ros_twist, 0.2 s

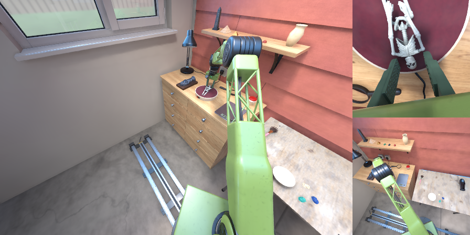R 1040 257 873, 0 0 -100, 24 97 0, 45. Base. Camera 15 222 1488, 64 23 -73, 34 -94 0

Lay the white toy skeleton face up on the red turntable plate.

twist: {linear: {x: -0.008, y: 0.002, z: 0.114}, angular: {x: 0.00, y: 0.00, z: 0.00}}
gripper: {position: 0.045}
cmd_vel: {linear: {x: 0.000, y: 0.000}, angular: {z: 0.00}}
